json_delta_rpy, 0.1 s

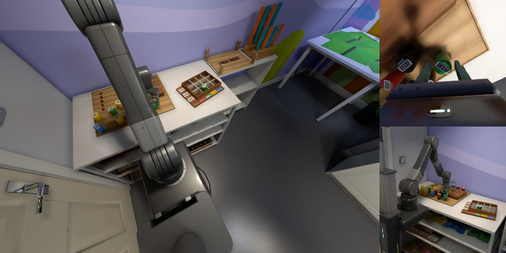R 518 -65 62, 0 0 -100, -55 -84 0, 58. Base. Camera -107 -30 720, 46 -23 -86, -44 -90 0

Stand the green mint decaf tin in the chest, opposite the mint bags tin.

{"arm": {"position": {"x": 0.2, "y": 0.4, "z": 0.3}, "rotation": {"roll": -0.3, "pitch": -0.4, "yaw": 0.0}, "grip": 0.17}}
